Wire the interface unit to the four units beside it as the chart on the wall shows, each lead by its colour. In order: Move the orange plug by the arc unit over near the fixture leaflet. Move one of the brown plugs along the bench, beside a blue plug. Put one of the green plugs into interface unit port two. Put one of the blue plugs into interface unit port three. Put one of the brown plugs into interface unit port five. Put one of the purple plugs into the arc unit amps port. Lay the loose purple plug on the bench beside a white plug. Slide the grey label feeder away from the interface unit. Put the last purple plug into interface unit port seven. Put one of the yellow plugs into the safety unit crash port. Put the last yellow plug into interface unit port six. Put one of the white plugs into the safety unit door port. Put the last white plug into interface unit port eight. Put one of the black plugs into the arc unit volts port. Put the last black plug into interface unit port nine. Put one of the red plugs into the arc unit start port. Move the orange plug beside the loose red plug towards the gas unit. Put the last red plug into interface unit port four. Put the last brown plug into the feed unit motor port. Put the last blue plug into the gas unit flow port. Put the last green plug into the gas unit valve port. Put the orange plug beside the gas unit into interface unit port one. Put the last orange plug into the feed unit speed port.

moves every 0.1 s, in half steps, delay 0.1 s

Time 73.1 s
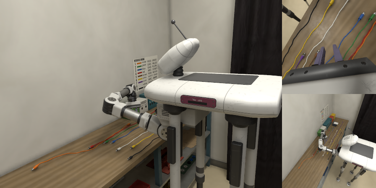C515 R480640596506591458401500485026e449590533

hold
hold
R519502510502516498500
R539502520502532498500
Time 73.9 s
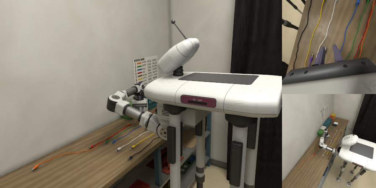C515 R490641602494591458401501515026e454590543

R542506531500540500500
R542510531500538500500
R542518531502538500500
R540526530502536500500e528498535
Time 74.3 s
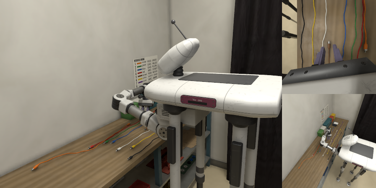C515 R500642608482591462410501543026e460592554

R526532519500530500500e519506526
R515534508500522502500e503544522
R504530502502512500500e491556513
R502522502
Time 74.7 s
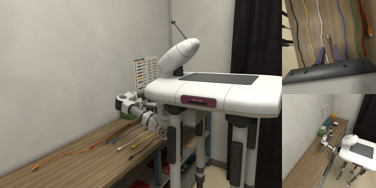C515 R505649612475591466420500560026e463596560

R500512500500502500500
R500506500
hold
hold
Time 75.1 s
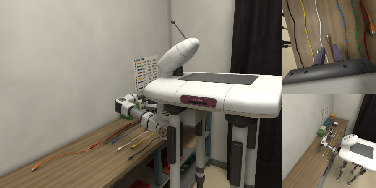C515 R505651612474591467421500561026e462600561

hold
R495506493500492500506
R490512485500484500500e490490485
R486518482500478500500e487478477
R484520480500474500500e489470475
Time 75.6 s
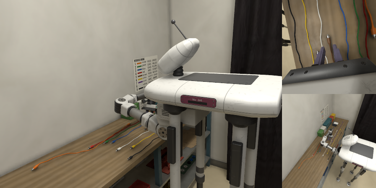C515 R504653610476591465418500557030e461600559

R484528480500470500500e489474475
R486532480500470500500e487490477
R490536485500480500500
R493538489500490500500
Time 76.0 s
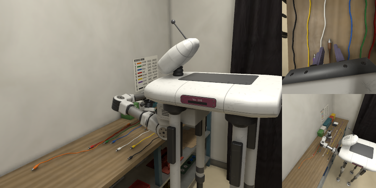C515 R500658606484591461408500539032e459595554

R495532494
R498524498
R500514500
R500506502
